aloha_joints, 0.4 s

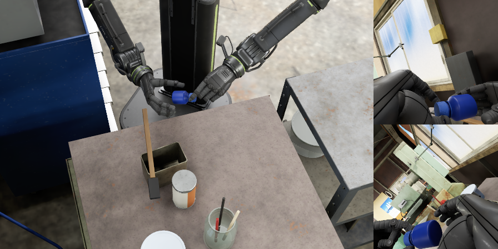R joints 31 -4 -77 47 25 28 99, 443 237 306, -17 98 4, 99 17 -1, 70, tips 13 -2 104, 18 80 105, 3 81 105, -11 81 103, -23 81 89. L joints 13 76 -67 108 92 35 -4, 433 287 324, 50 -48 -72, -83 -5 -55, 9, tips 14 -24 104, 14 -54 105, 5 -38 53, -9 -36 47, -18 -35 43. Torso joints 930. Camera 1146 614 1349, -50 -25 -83, -45 89 1
[0.228, 1.332, -1.175, 1.893, 1.608, 0.604, -0.071, 0.12, 0.014, -0.024, 0.104, 0.014, -0.054, 0.105, 0.005, -0.038, 0.053, -0.009, -0.036, 0.047, -0.018, -0.035, 0.043, 0.543, -0.078, -1.339, 0.829, 0.433, 0.495, 1.729, 0.86, 0.013, -0.002, 0.104, 0.018, 0.080, 0.105, 0.003, 0.081, 0.105, -0.011, 0.081, 0.103, -0.023, 0.081, 0.089, 0.930]

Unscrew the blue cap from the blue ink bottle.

[0.254, 1.353, -1.181, 1.877, 1.445, 0.557, -0.104, 0.00, 0.015, -0.041, 0.099, 0.016, -0.038, 0.099, 0.005, -0.038, 0.053, -0.009, -0.036, 0.047, -0.018, -0.035, 0.042, 0.552, -0.007, -1.361, 0.891, 0.462, 0.501, 1.733, 0.86, 0.013, -0.002, 0.104, 0.018, 0.081, 0.105, 0.003, 0.081, 0.105, -0.011, 0.081, 0.102, -0.023, 0.081, 0.089, 0.930]
